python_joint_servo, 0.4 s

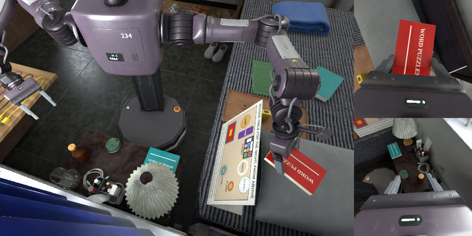R joints 72 131 -80 138 -42 35 -124, 307 -324 355, 40 58 -71, 82 -57 0, 70. L joints 136 84 -125 94 -84 -20 -34, 481 582 385, 32 38 -87, 77 -64 0, 100. Torso joints 508. Base. Camera 696 237 973, -51 -3 -86, -4 100 -1
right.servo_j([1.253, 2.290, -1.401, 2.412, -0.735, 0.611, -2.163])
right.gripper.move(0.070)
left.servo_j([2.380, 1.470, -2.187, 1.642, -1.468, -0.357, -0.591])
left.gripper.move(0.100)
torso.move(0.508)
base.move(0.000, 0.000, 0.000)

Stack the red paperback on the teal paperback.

right.servo_j([1.253, 2.291, -1.402, 2.412, -0.734, 0.611, -2.164])
left.servo_j([2.386, 1.211, -2.277, 1.805, -1.464, -0.246, -0.230])
left.gripper.move(0.091)
